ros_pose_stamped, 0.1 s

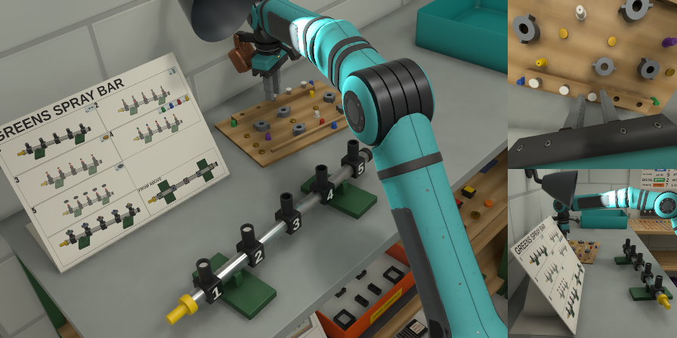R 987 -151 49, 0 0 -100, -53 85 0, 27. Base. Camera -133 446 782, 72 -33 -61, -49 -87 -10
pose: {position: {x: 0.9870, y: -0.1507, z: 0.0493}, orientation: {x: -0.274, y: 0.962, z: 0.001, w: 0.001}}
gripper: {position: 0.0267}
base: {forward: 0.0000, left: 0.0000, turn_left: 0.000}

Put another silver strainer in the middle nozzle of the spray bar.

pose: {position: {x: 0.9875, y: -0.1505, z: 0.0489}, orientation: {x: -0.274, y: 0.962, z: 0.001, w: 0.001}}
gripper: {position: 0.0127}
base: {forward: -0.0001, left: 0.0001, turn_left: 0.000}
